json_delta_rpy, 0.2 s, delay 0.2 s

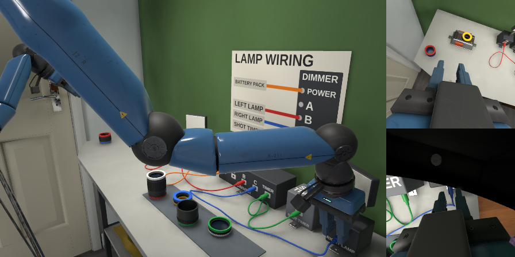R 452 -663 58, 24 -9 -97, -34 -94 0, 23. L 483 317 276, 70 -14 -70, -20 -98 0, 30. Base. Camera -127 -714 448, 77 57 -29, 59 -81 -2

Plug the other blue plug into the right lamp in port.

{"right": {"position": {"x": -27.4, "y": 17.0, "z": 16.8}, "rotation": {"roll": -0.7, "pitch": -2.2, "yaw": -0.1}, "grip": 0.42}}
